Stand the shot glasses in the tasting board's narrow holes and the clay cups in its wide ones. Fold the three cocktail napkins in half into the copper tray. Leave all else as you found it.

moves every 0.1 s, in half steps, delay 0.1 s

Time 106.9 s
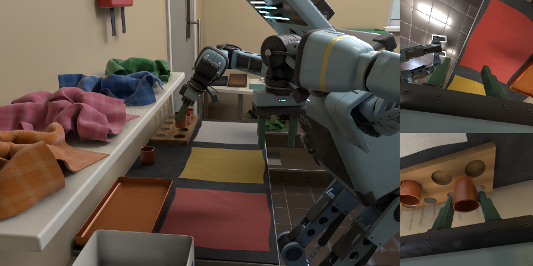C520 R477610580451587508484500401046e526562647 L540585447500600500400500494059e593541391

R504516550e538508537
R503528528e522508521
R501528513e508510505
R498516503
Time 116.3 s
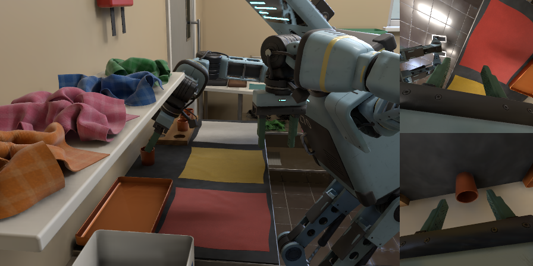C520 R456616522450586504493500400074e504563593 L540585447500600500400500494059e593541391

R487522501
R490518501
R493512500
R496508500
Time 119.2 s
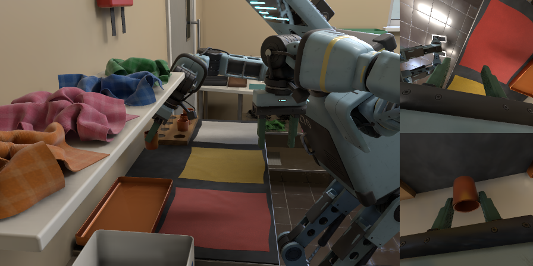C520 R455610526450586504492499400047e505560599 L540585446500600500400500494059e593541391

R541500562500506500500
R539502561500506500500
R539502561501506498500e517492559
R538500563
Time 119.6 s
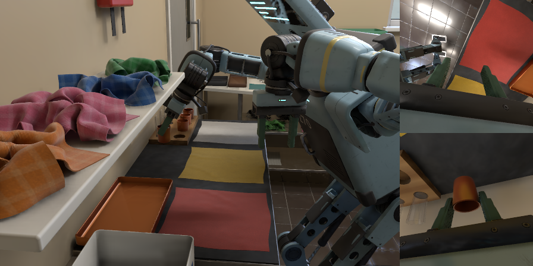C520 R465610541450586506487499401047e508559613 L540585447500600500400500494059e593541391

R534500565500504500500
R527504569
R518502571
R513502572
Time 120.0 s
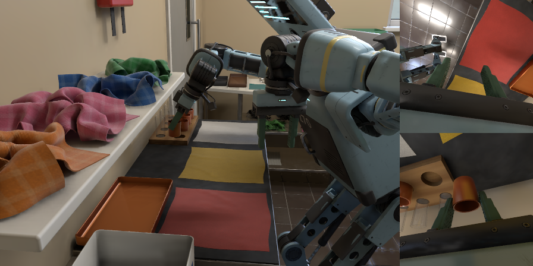C520 R473610556450587507484499401047e513558627 L540585447500600500400500494059e593541391

R511504569
R509516549
R504528527
R501526510
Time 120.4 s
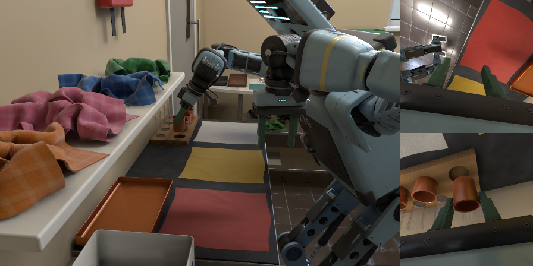C520 R476611570451587507484499401047e520561640 L540585447500600500400500494059e593541391

R499516502
R500508500
hold
hold
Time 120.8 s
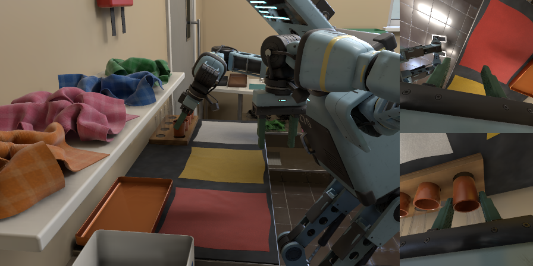C520 R476615571451587507484500401047e521563641 L540585447500600500400500494059e593541391

R501502498
hold
R500504500
R498506499
R498506499
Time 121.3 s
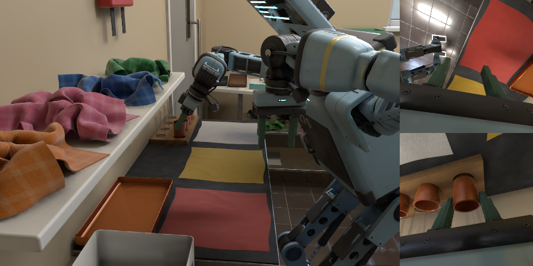C520 R476616571451587507484500401047e521563641 L540585447500600500400500494059e593541391

R500506500
R500510500
R500512500e500498500
R500512500
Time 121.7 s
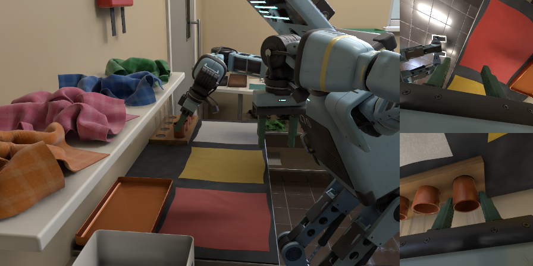C520 R476618571451587507484500401047e521564641 L540585447500600500400500494059e593541391

R500510500
R500510500
R500506500
hold
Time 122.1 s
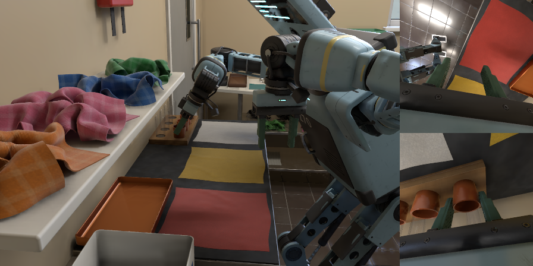C520 R476620571451587507484500401047e520564641 L540585447500600500400500494059e593540391

hold
R500502500501500498514
hold
R500500500
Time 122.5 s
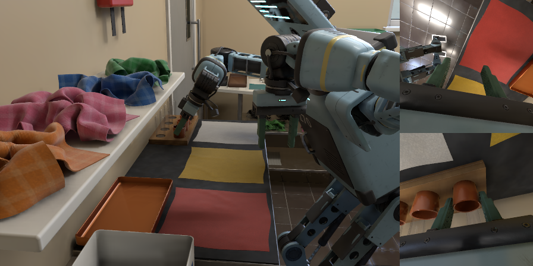C520 R476621571451587508484500401055e520564641 L540585447500600500400500494059e593540391

hold
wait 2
R503494499 L500500500500498500497
R507488500 L498500499501494503500
R513478499499500502500 L496500500502488504500
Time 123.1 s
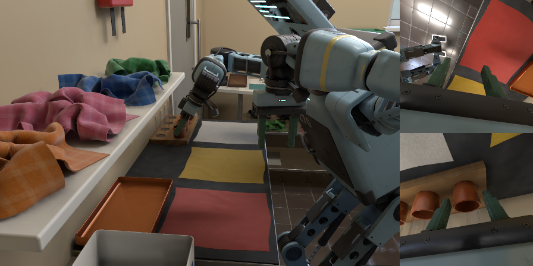C520 R476620571451587508484500401061e520564641 L540585447500600500400500494059e593540391

R518468497 L494500498501482506500
R525456495 L491500496502476508500
R530448493500502500500 L488500497503472509500
R533450486498508499500 L489500495505468510500
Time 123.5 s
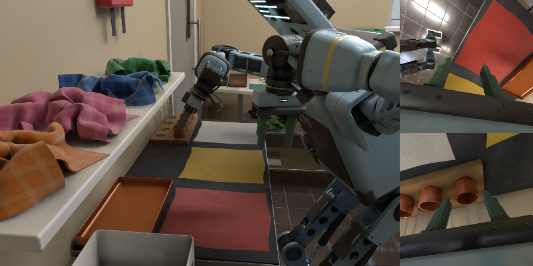C520 R480613570450587507484499401061e521561641 L539585446495600500402496480056e594541390

R532458476495514497500 L489498495504468512500
R527476470493518496500 L489498495502468511500
R519492467494522494500e478480460 L489500495503468509500
R514498466493524493500e478486460 L488500497505470510500
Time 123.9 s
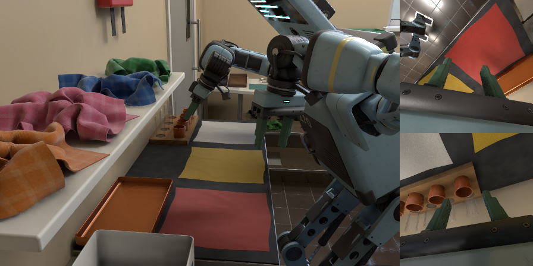C520 R487604565453588509475497403061e519557637 L536585445487599501410489457056e596542389

R514498466492524495500 L487498494505470510500
R514500466492524495500 L487498494503468509500
R514502466494524494500 L489500495502468511500
R514500466494524494500 L489500495502470511500
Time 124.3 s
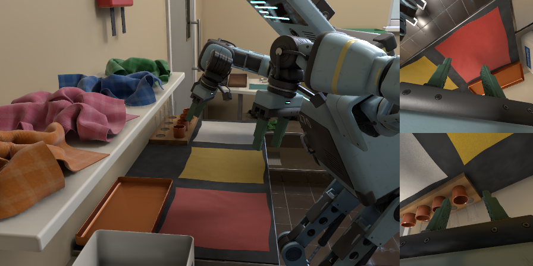C520 R490604558459590512457493410061e514554628 L534585444479598500425484436056e598543389

R516500465492522495500 L489500495503470509500
R516500465492522495500 L489498495503468509500
R514500466492524495500 L490498494502468511500e499506497
R514500466492524495500 L488498492504468512500
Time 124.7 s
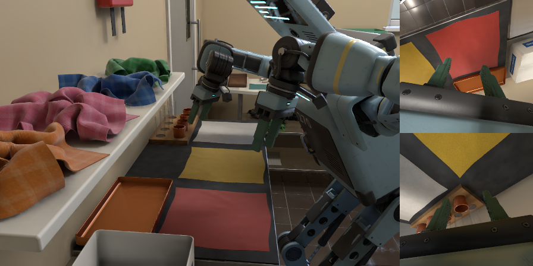C520 R493604550465593514442490419061e511554619 L531585443472596496444481420056e599543389

R516500465494522494497e492486464 L488500492505470510500
R516500465494522494497e493484462 L490500494503470509500
R516500465492524495500e493494470 L490498494502468511500
R514500466492524495500e493500470 L489498495502468511500
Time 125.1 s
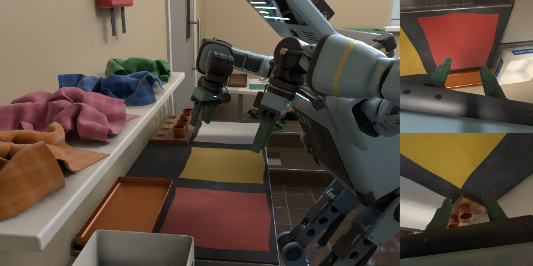C520 R497604543472595515428489432058e509552611 L529584441466594492466480408056e598543389

R514500466492522495500e494500468 L489500495503470509500
R514498464492522495500 L490498494505470510500
R516500465492524495500 L491498492505468510500
R516500465493524496500 L491498492502468511500
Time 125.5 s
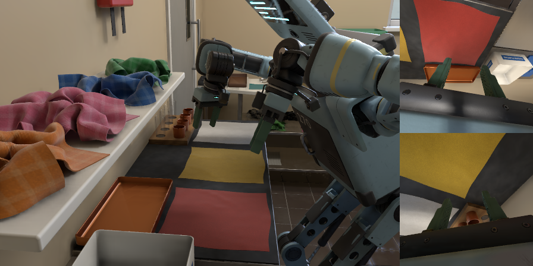C520 R500604535479597513416489447058e507552604 L526584440461591485491480402056e597542390

R516500465494522494500 L490498494502470511500
R514500464492522495500 L490500494503470509500
R514500464492524495500 L490500494503468509500
R516500465492524495500 L490498494503468509500
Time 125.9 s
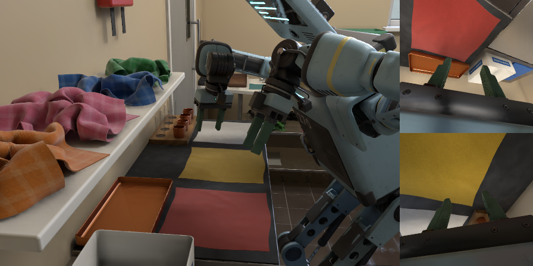C520 R503604527485598512407490464058e506553597 L524584438459588478517483403056e596539391

R516500465492524495500 L491498492502468511500
R516500465493522493500 L493498493504468512500
R514498464493522493500 L493498493504470512500
R514498464492524495500 L491500492503470509500
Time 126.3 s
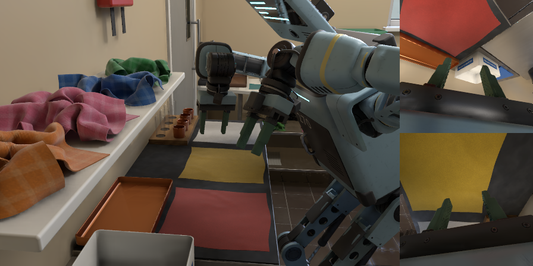C520 R506604519491599508402493482058e506553591 L522583437458586470541488410056e593536393

R515500462493524496500 L491500492503468509500
R514500464493522496500 L492498495503468509500
R516500465492522495500 L493498493503470509500e480490509
R512500470493520496500 L494500494503474509500
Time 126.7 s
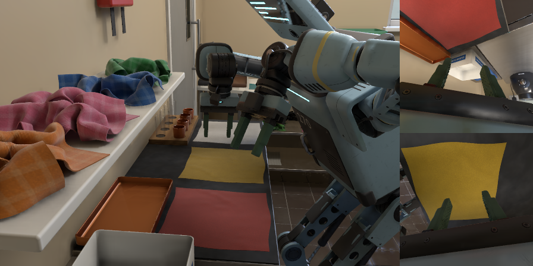C520 R509604511496600504400496500058e506554585 L520583435460583462563494422056e590532396

R508500477495514497500 L495500497502480508500
R507500485497510498500 L498500496500488504500
R505498492498506499500 L497500498501492503500
R502500494498502499500
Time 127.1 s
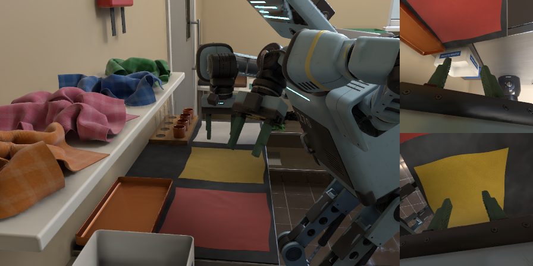C520 R512604506499600500401499512058e506554581 L519583434462582457574499433056e587530397

R499500497 L500500500
hold
hold
hold
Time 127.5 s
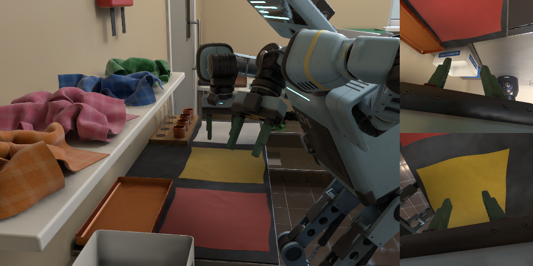C520 R512603505500600499401500513058e506555581 L519583434462582457576500434056e587530397

B501503499
B502509498
B503516496
B505523495
B506527494
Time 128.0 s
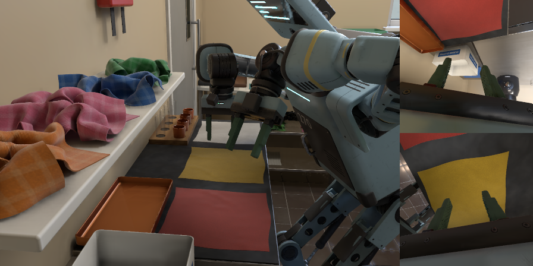C520 R511603502500600499401500514058e506554578 L518583431462582457575500434056e586530394

B507530493
B508533492
B508534492
B507533492
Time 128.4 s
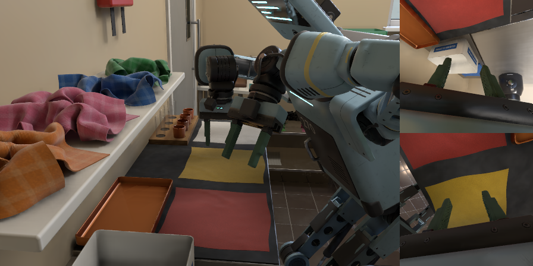C520 R510603492500600499401500516058e506554567 L515583421461582457574500433056e582530381

B507530493
B507527494
B505523495
B504518496
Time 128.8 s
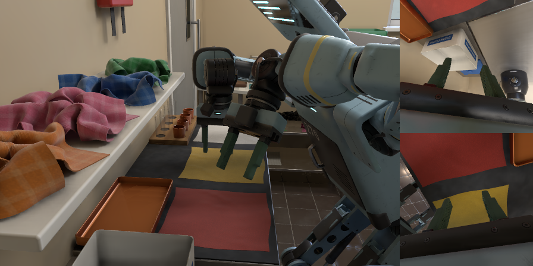C520 R508603480500600500402500518058e506554555 L512583409460582459572500431056e577530367

B503511497
hold
hold
hold
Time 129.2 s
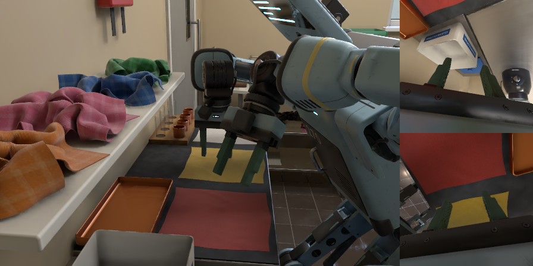C520 R507603474500600500402500519058e506554551 L510583402460582459571500430056e576530362

hold
hold
hold
hold
